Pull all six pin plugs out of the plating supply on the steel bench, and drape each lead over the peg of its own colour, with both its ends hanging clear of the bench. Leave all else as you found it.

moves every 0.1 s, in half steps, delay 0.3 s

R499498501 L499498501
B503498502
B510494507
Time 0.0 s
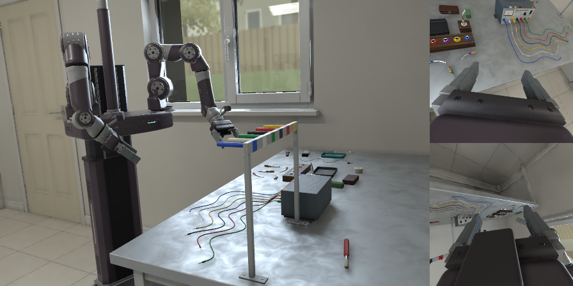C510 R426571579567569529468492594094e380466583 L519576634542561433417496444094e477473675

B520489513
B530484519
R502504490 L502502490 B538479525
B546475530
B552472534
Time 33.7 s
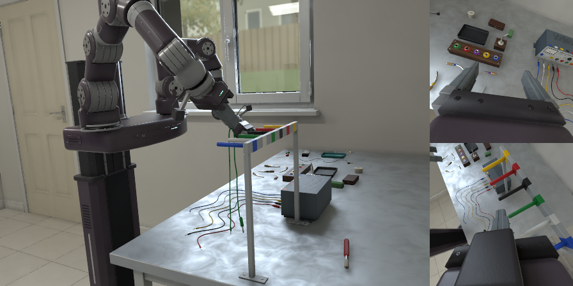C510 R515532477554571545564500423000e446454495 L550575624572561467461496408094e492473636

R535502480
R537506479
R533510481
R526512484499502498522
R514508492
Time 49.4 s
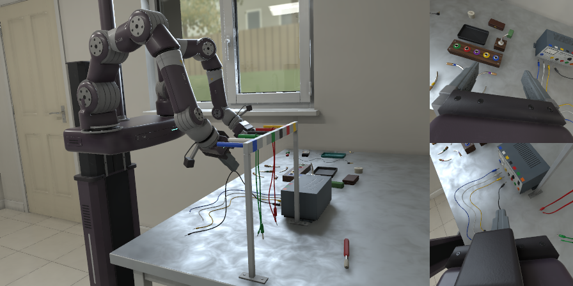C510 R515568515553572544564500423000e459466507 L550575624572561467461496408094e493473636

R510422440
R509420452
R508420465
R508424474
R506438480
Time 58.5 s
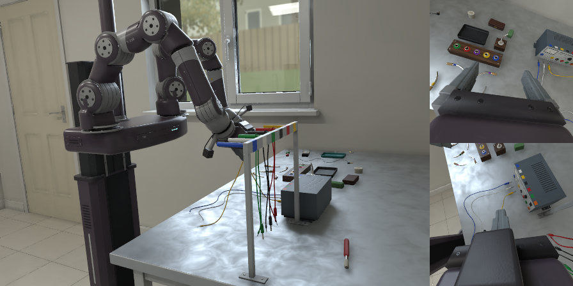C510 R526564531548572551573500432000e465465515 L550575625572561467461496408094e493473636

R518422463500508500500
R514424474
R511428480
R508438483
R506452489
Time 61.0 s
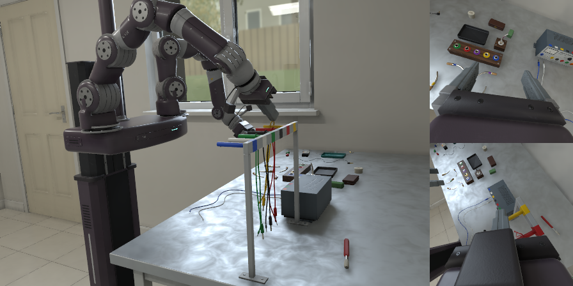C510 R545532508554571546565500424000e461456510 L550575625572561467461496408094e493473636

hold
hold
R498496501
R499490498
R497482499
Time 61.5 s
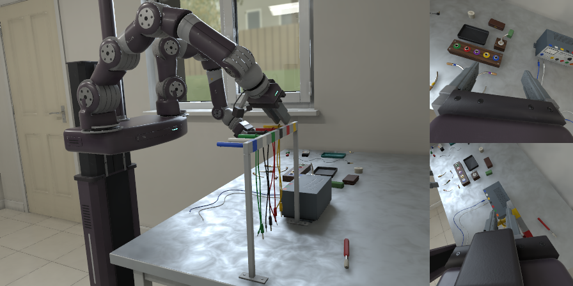C510 R550535505555570546564500423022e465461507 L550575625572561467461496408094e493473636

R497478499
R496480502
hold
R497494499
hold
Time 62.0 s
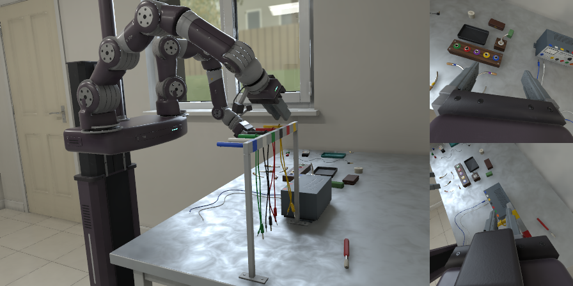C510 R550531505555570546564500423022e464460508 L550575625572561467461496408094e493473636

hold
hold
hold
hold
hold
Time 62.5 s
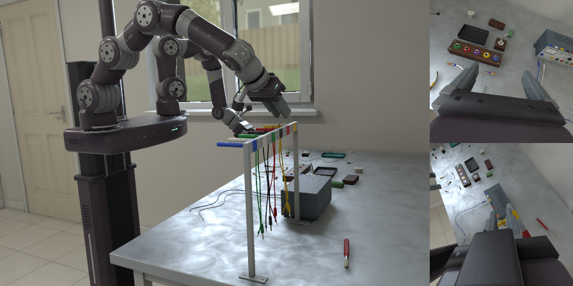C510 R550530505555570546564500423022e464460508 L550575624572561467461496408094e493473636

R479498512
R458498524
R433500537
R420506550
R428532564499498503500
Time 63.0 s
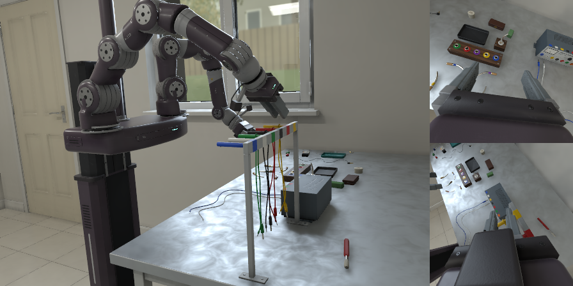C510 R548530506555570545564500423022e463458508 L550575624572561467461496408094e493473636

R445558571
R458574576499494503500
R463576578499492503500
R466576579499490503500
R464574580498490501500
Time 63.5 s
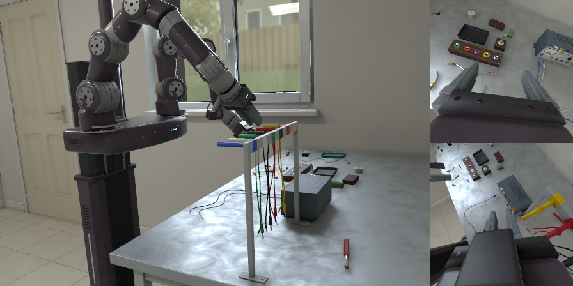C510 R531539522555571545564500423022e454451516 L550575625572561467461496408094e493473636

R464574580500490500500
R463574578500490500500
R466574579499490503500
R466574579499492503500
R466574579498492501500
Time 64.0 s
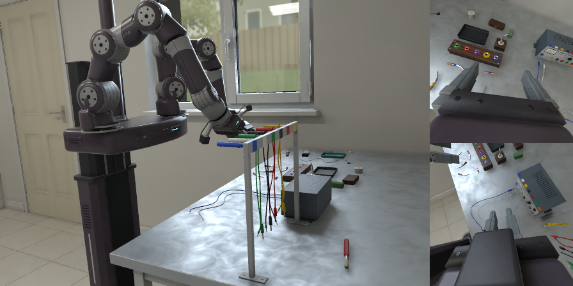C510 R523560544550572549571500429022e461458523 L550575625572561467461496408094e493473636

R466574579500490500500
R467574577500490500500
R467578572498490501500
R474588558498488501500
R480596542498486501500
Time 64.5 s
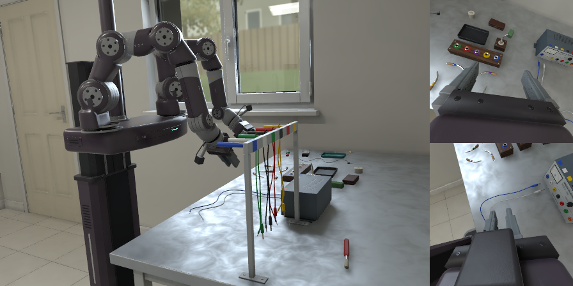C510 R515580565544573552577500436022e468471534 L550575625572561467461496408094e493473636

R488590523500490500500
R493576510
R496554502500498500500
R499534498500500500500e497536499 Le502500504
R499516498
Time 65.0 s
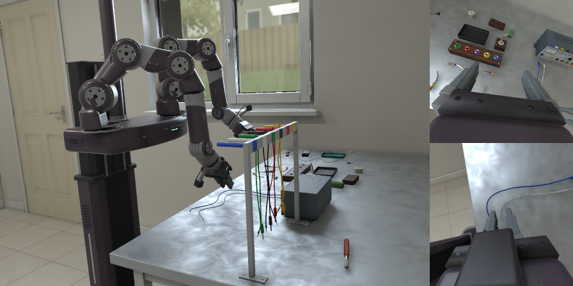C510 R511604577538575555583500444022e475492543 L550575625572561467461496408094e493473636

hold
hold
R499504498
hold
R499502498
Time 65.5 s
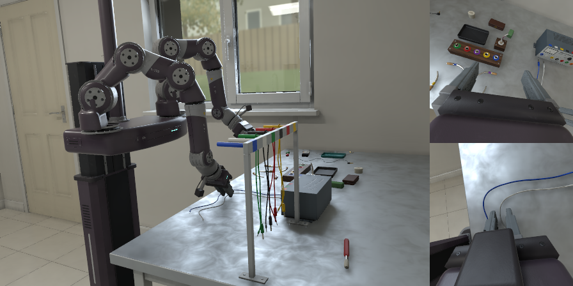C510 R510610577538574555583500444022e476500543 L550575625572561467461496408094e493473636

R499500498500500500478
hold
hold
hold
R498498501
R497480499
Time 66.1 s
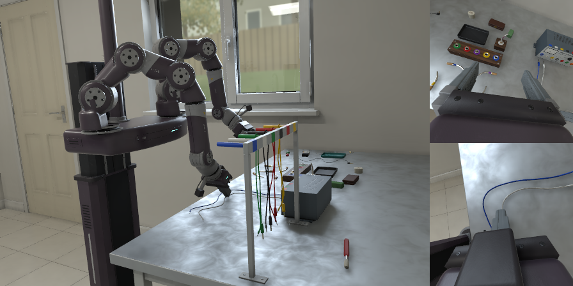C510 R510610577538574555583500444000e476500543 L550575625572561467461496408094e493473636

R498458495500502500500
R500430485500506500500
R500410471502508499500
R498408453502510499500
R497418431502510499500
R498434413502508499500
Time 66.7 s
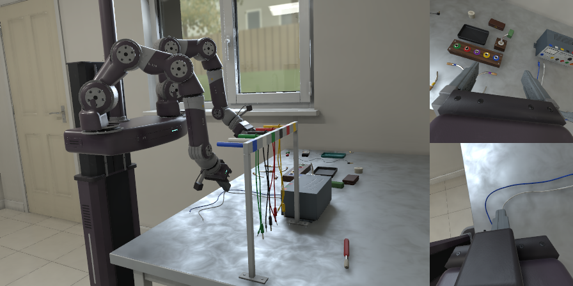C510 R510602576539575554582500442000e474492543 L550575625572561467461496408094e493473636

R499450402502506499500
R498458395502506499500
R498458395502508499500
R496458394502508499500
R496460394502506499500
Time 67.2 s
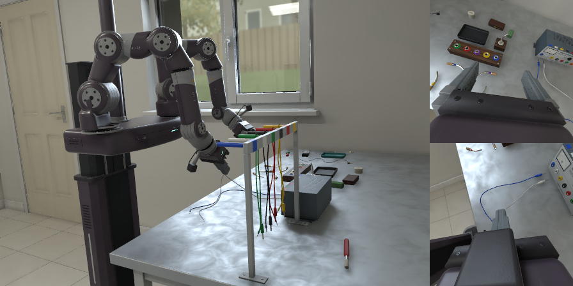C510 R510583557544574552577500436000e466474529 L550575625572561467461496408094e493473636

R495460392499506498500
R497460392499508498500
R497460393500508500500
R496460394502506499500
R497460392502506499500
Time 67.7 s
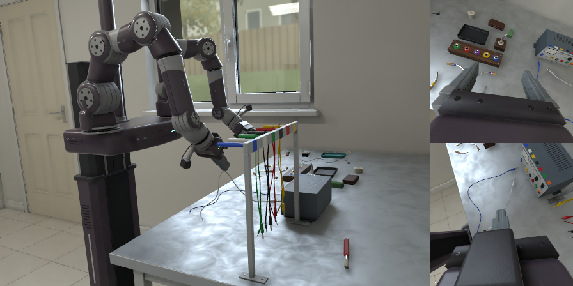C510 R509572529548572550573500431000e459466511 L550575625572561467461496408094e493473636

R496460394500506500500
R496460394500508500500
R496458396500508500500
R497452402500506500500
R495444412500504500500
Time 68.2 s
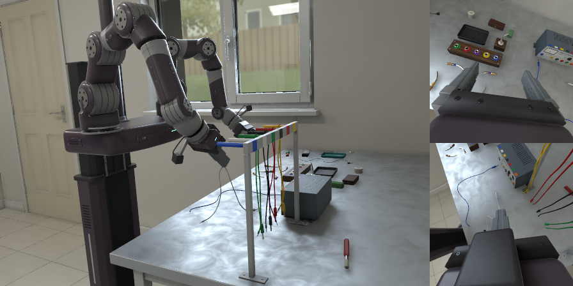C510 R508562501551572548568500427000e451462498 L550575624572561467461496408094e493473636

R495438427499504498500
R498434442
R499430454
R499432463
R497442470
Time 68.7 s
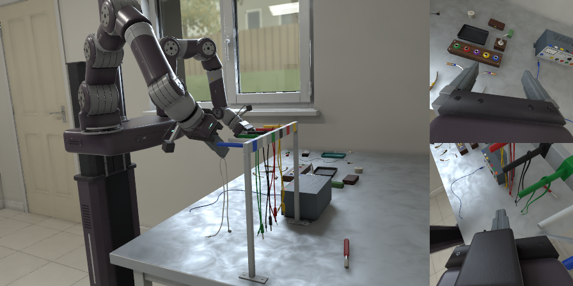C510 R507549476554571545564500424000e445460490 L550575624572561467461496408094e493473636

R497456479
R498476490
R499490498502500499500
hold
hold
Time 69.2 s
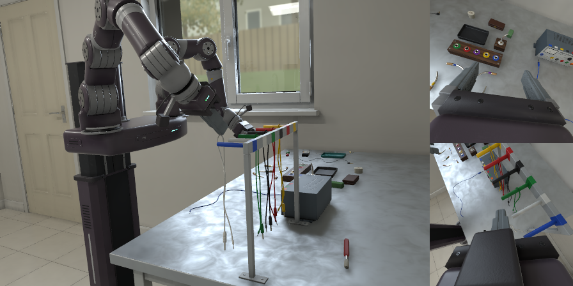C510 R506533467554571545564500423000e442457490 L550575624572561467461496408094e493473636

hold
hold
hold
hold
hold
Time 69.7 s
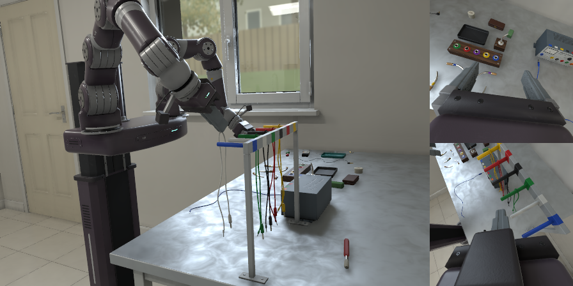C510 R506532466554571545564500423000e442457490 L550575624572561467461496408094e493473636

R506498493e507498492
R514496487
R521496484
R526498484
R530498484
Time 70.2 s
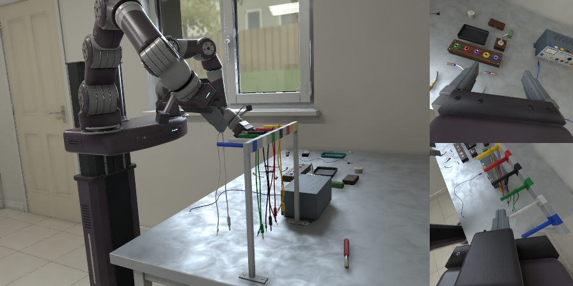C510 R507532466554571545564500423000e442457489 L550575624572561467461496408094e493473636

R530500484
R533502481
R535506480
R531510481
R525512487499502498522
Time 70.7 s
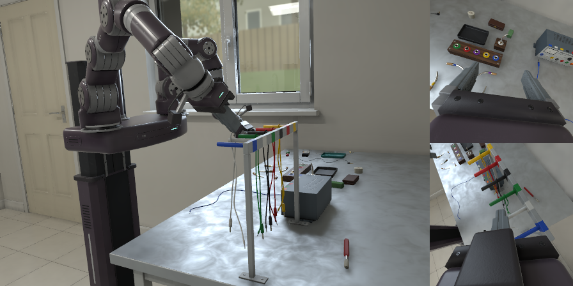C510 R514532461554571546564500423000e447462485 L550575624572561467461496408094e494472637

R513508494
R504500498
hold
hold
R498490501
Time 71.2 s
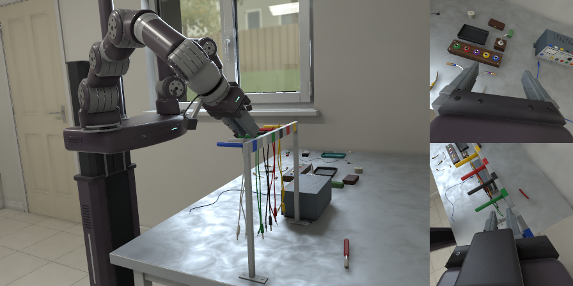C510 R522535457554571545564500423022e452469482 L550575624572561467461496408094e494472637

R498482501
R498478501
R496480502
R498486501
R498494501
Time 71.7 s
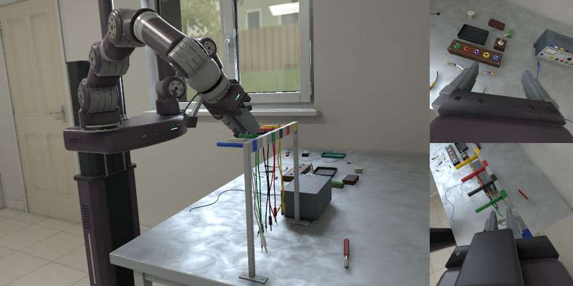C510 R522533457554571545564500423022e451469482 L550575624572561467461496408094e494472637

hold
hold
hold
hold
hold
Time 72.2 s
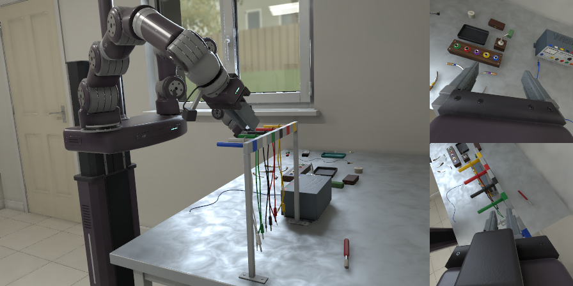C510 R522530457554571545564500423022e451468483 L550575624572561467461496408094e494472637

hold
R481498511
R462498522
R441498538
R427504553
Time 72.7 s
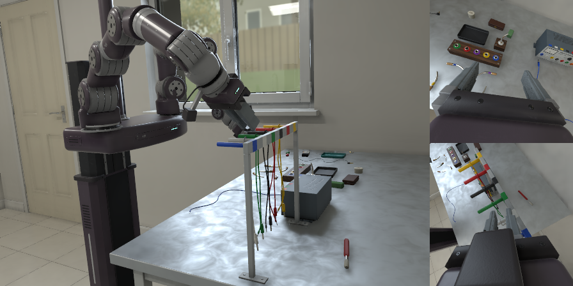C510 R522530457554571545564500423022e451468483 L550575624572561467461496408094e494472637

R440518571
R465534587
R486544594
R497546598
R501546598499498503500
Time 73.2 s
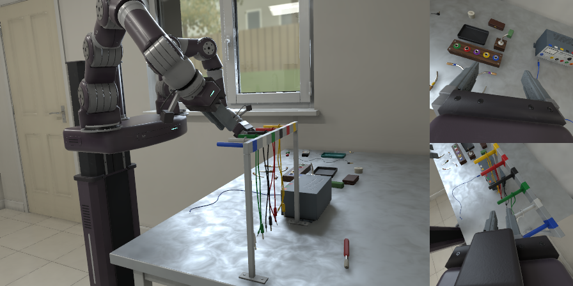C510 R508532468555571544563499422022e443456490 L549575624572561467461496408094e494472637

R499544599
R499542599
R501544598
R501544598
R500544597500500500500
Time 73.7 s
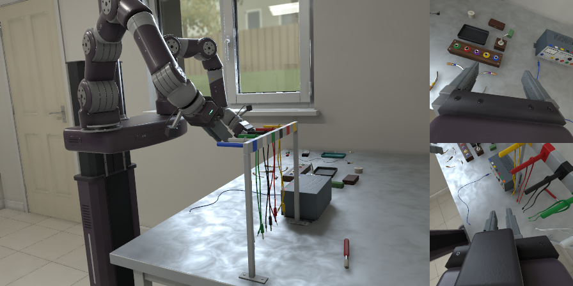C510 R508545494554571544564500423022e445452501 L550575624572561467461496408094e494472637

R500542597
R500542597500500500500
R501544598
R501544598500500500500
R501544598
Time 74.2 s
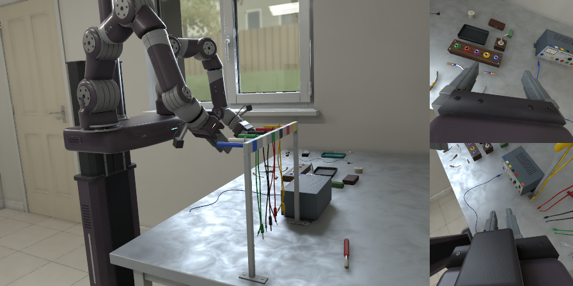C510 R509557520554572544564500423022e451454511 L550575624572561467461496408094e494472637

R503542598500502500500
R502542596
R502542596
R502542596
R502542596500500500500
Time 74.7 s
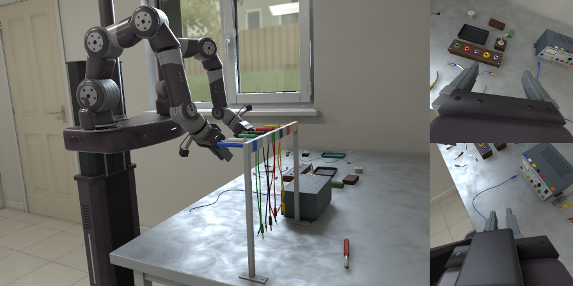C510 R510569546554572543563500422022e459462525 L550575625572561467461496408094e494472637

R503542598
R503544598
R503548593
R501556588
R501570574500500500500
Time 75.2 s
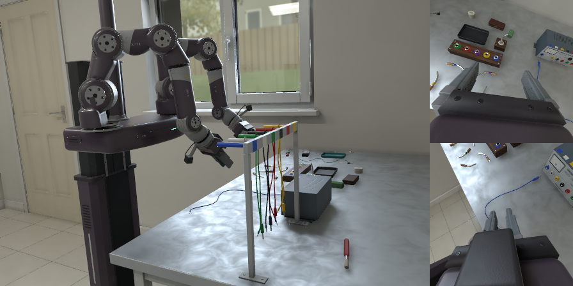C510 R511581572553573543563500422022e464472544 L550575625572561467461496408094e494472637

R502580556500502500500
R502578532
R500568513
R499548503
R499530498
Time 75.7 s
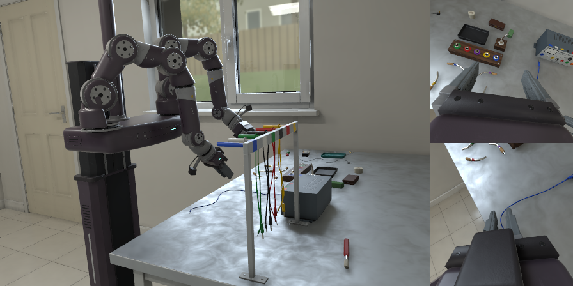C510 R512599593553574542562500422022e467489562 L550575625572561467461496408094e493472636

R500514500
R497498499
hold
hold
hold
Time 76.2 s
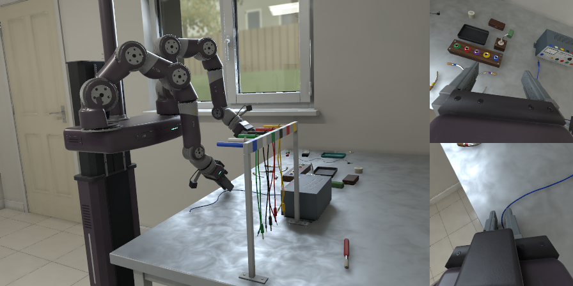C510 R512610594553573542562500421022e469500564 L550575625572561467461496408094e493472636

hold
hold
hold
R500500500500500500478
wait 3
R499496498
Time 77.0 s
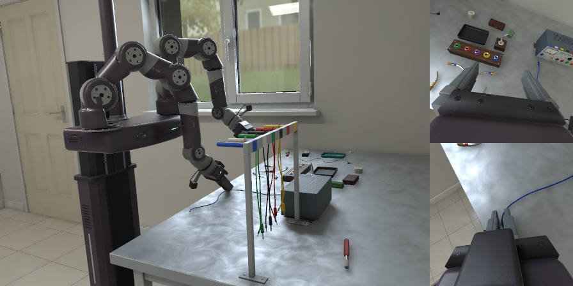C510 R512610594553573542562500421002e469500564 L550575625572561467461496408094e494472636

R498478496
R499456494
R498430481
R495412465502500499500
R494412443502498499500
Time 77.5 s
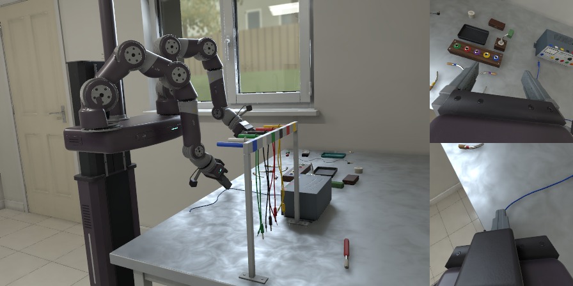C510 R512607594553573542562500421000e469498564 L550575625572561467461496408094e494472637

R494422424
R492442407
R490458397502500499500
R490466392
R489468390
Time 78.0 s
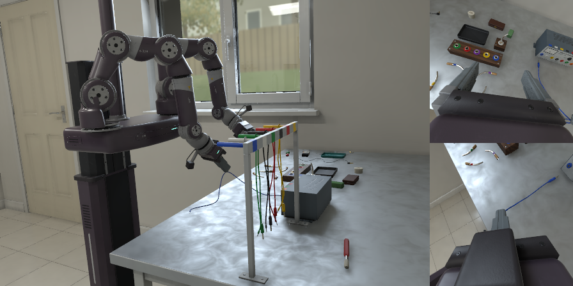C510 R511586580554573543562500422000e465479553 L550575625572561467461496408094e494472637

R489468390499500498500
R491468390
R490468388
R489468389500498500500
R489468390
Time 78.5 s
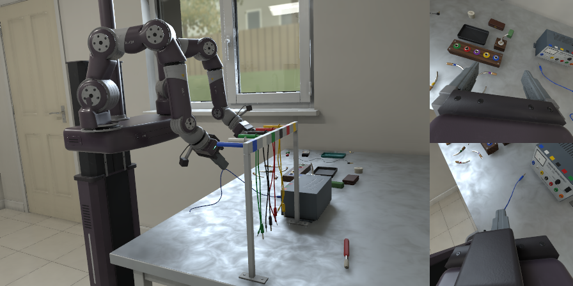C510 R508577552554572544563500422000e462469531 L550575625572561467461496408094e494472637

R491468390500500500500
R490466388
R489468389500500500500
R489468390
R489468390
